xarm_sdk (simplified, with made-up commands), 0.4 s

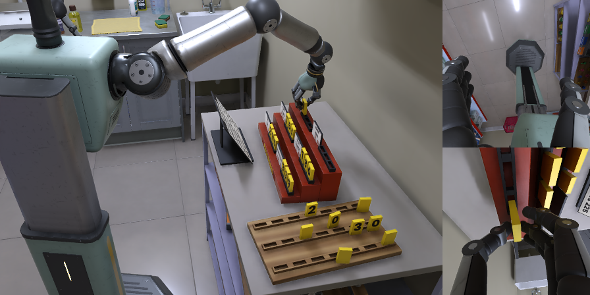R 489 -716 180, 26 11 -96, -20 98 6, 6, tips 0 -14 146, 23 18 147, 0 10 148, -23 18 147. L 381 151 433, 0 0 -100, 0 -100 0, 126, tips 0 76 145, 23 -74 147, 0 -74 147, -23 -74 147. Base. Camera -850 -523 890, 82 8 -57, 9 -100 0
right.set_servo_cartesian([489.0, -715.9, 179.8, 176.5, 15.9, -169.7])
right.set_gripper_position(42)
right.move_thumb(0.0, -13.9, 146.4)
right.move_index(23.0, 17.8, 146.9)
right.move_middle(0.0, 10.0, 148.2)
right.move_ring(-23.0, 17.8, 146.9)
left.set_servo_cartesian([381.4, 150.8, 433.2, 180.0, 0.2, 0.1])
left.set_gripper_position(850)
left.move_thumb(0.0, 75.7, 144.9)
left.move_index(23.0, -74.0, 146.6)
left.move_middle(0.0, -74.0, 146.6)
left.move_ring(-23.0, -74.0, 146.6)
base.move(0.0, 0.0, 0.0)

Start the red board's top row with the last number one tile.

right.set_servo_cartesian([488.2, -716.6, 181.1, 176.4, 15.8, -169.8])
right.set_gripper_position(0)
right.move_thumb(0.0, -16.1, 142.8)
right.move_index(23.0, 18.4, 146.6)
right.move_middle(0.0, 4.9, 145.1)
right.move_ring(-23.0, 18.4, 146.6)
left.set_servo_cartesian([381.5, 150.1, 433.2, 179.9, 0.1, 0.1])
base.move(-0.2, -0.1, 0.0)
